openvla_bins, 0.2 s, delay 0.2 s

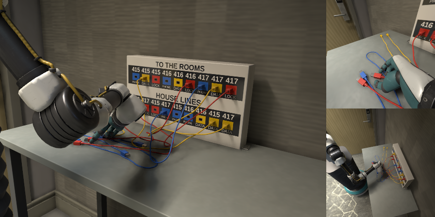R -247 105 950, -68 72 14, -8 -26 96, 15, tips 15 26 124, 15 67 126, 7 44 74, -9 40 67, -21 39 59. Base. Camera 1219, 3 -97 -26

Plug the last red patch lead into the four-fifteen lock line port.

128 128 128 128 128 128 16 128 129 128 128 126 128 128 128 128 128 128 128 128 128 128 128 128 128
